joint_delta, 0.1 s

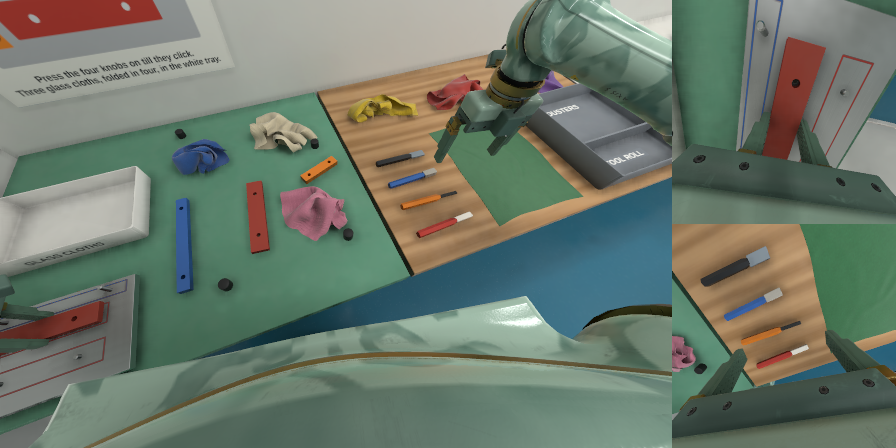R joints 80 66 -64 112 128 -124 87, 457 -340 942, 0 0 -100, 0 -100 0, 110. L joints 62 110 -83 122 104 -69 -46, 271 511 840, 0 0 -100, -98 -18 0, 38. Torso joints 267. Base. Head -10 62. Camera 159 -11 1283, 46 -8 -88, -17 -99 0

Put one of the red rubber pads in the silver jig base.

L499498499499498501500492 B500500500
